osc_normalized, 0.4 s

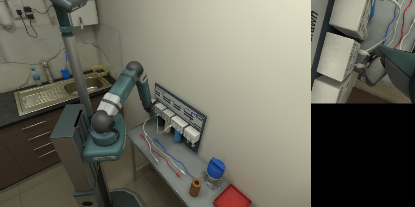R 364 487 975, 9 84 -53, 27 -53 -80, 1, tips 15 35 106, 19 57 107, 6 45 63. Base. Camera 230 -667 1933, 10 80 -59, 99 -11 3

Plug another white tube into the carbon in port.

[0.019, 0.009, 0.002, -0.004, 0.007, -0.016, 0.99, -0.003, -0.004, 0.007, -0.005, 0.013, 0.009, 0.000, 0.000, 0.000, 0.000, 0.000, 0.000]
